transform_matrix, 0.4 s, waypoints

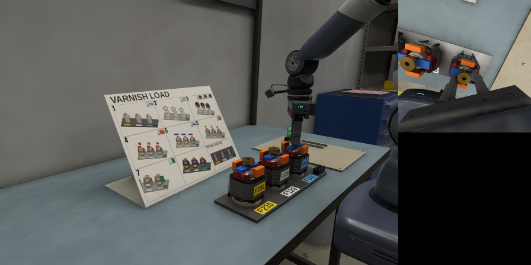R 366 -61 112, -1 0 -100, 55 -84 -1, 38. Base. Camera 8 691 331, 70 -67 -25, -70 -72 0
matrix: 0.836 0.548 -0.006 0.366 0.548 -0.836 0.004 -0.061 -0.003 -0.007 -1.000 0.112; gripper: 0.038
base: 0.000 0.000 0.000

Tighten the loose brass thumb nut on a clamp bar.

matrix: 0.102 0.995 -0.008 0.366 0.995 -0.102 0.002 -0.061 0.001 -0.008 -1.000 0.112
